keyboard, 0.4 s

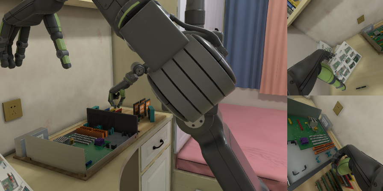R -143 377 1259, -4 100 -1, -99 -5 -9, 1, tips 16 40 122, 23 55 124, 6 55 124, -10 40 65, -21 39 59. L -207 57 500, 0 100 2, 96 0 -27, 96, tips 15 12 123, 21 -106 124, 4 -106 125, -13 -107 122, -28 -104 102. Base. Camera 531, 0 25 97, 100 1 0

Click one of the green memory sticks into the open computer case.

R> d27 f57 w71 e24 j1 x1 thumb 0 -2 2 index 0 2 1 middle 0 2 1 ring 0 1 0 little 0 0 1
